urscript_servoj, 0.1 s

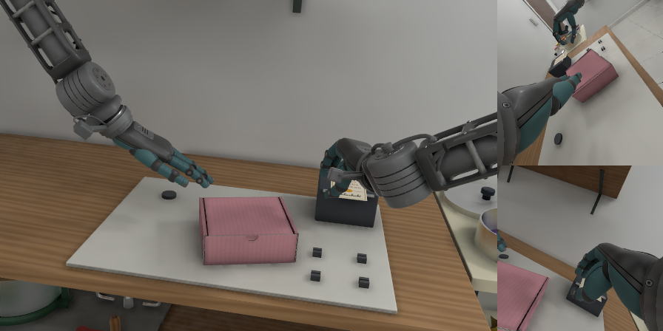R joints -33 36 -60 101 -111 -45 132, 137 -45 139, 44 37 -82, 82 20 54, 29, tips 15 26 124, 24 69 125, 6 70 125, -10 40 65. L joints 0 74 -91 111 99 21 -84, 77 271 90, 10 4 -99, -41 91 -1, 30, tips 56 -104 74, 27 -143 97, 5 -153 102, -17 -142 101. Torso joints 678. Base. Camera -695 -104 497, 90 23 -38, 27 -96 5
servoj([-0.5716, 0.6322, -1.0467, 1.7677, -1.9434, -0.7865, 2.3013]) # right
rq_move(179) # right
set_thumb([0.015, 0.026, 0.124]) # right
set_index([0.024, 0.069, 0.125]) # right
set_middle([0.006, 0.070, 0.125]) # right
set_ring([-0.010, 0.040, 0.065]) # right
servoj([-0.0071, 1.2960, -1.5965, 1.9409, 1.7218, 0.3692, -1.4581]) # left
rq_move(177) # left
set_thumb([0.056, -0.104, 0.074]) # left
set_index([0.027, -0.143, 0.097]) # left
set_middle([0.005, -0.153, 0.102]) # left
set_ring([-0.017, -0.142, 0.101]) # left
set_torso([0.678])
set_base([0.000, 0.000, 0.0000])

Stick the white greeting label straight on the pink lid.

servoj([-0.4654, 0.6864, -1.1107, 1.6564, -2.1193, -0.9779, 2.6144]) # right
rq_move(170) # right
set_thumb([0.015, 0.023, 0.124]) # right
set_index([0.024, 0.070, 0.125]) # right
set_ring([-0.010, 0.040, 0.066]) # right
servoj([-0.0174, 1.3090, -1.6062, 1.9427, 1.6481, 0.3249, -1.3315]) # left
rq_move(176) # left
set_index([0.026, -0.143, 0.097]) # left
set_ring([-0.017, -0.145, 0.097]) # left
set_base([0.000, 0.000, 0.0001])
